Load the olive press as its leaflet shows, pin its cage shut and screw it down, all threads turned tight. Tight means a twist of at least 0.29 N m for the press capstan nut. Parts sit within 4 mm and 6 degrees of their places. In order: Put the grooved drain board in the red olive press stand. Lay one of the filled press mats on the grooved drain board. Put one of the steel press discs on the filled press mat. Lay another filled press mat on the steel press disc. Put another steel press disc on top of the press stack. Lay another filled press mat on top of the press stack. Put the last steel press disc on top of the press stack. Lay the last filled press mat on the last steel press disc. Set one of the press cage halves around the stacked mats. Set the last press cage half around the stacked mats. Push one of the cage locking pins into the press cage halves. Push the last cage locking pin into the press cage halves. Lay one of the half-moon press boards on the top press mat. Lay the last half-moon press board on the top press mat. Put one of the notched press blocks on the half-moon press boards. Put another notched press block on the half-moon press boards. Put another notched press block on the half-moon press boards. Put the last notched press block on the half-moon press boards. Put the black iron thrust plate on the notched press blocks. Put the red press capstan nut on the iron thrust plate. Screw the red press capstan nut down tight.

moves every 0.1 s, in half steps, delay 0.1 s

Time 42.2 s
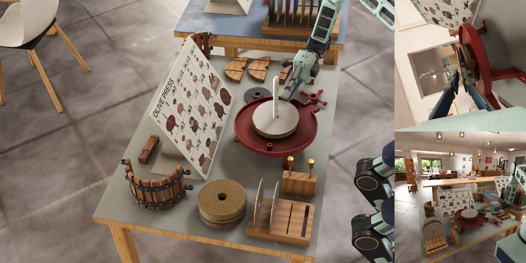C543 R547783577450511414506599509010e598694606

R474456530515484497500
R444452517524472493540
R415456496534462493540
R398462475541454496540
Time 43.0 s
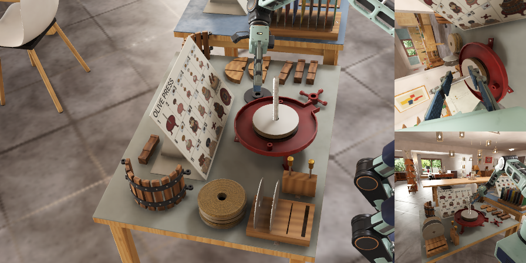C543 R517768572499556417490583555062e577688579

R421512406545448523540
R430518398541448528540
R442526394536450531540
R448530390533450533500
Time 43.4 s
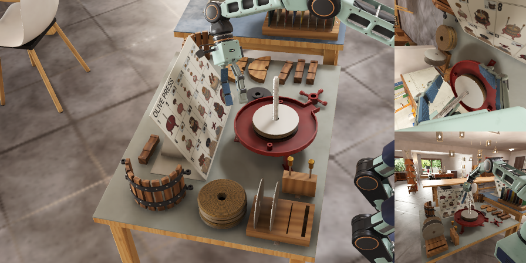C543 R500771551515580442452557567119e568689558

R459534387529454536500
R469538385525454536500
R479542385519458535500e515462412
R487546385515460536500e518466420
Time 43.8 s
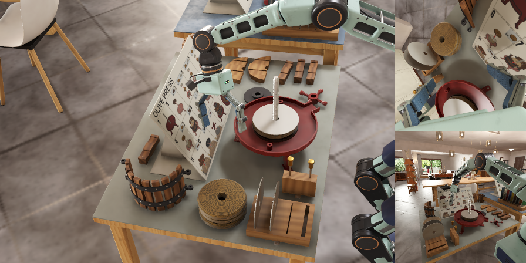C543 R492779526509593465419528552138e568682539

R496550391511464534500e521470432
R504548403508468529500
R503540427505478521500
R504530456502488513500
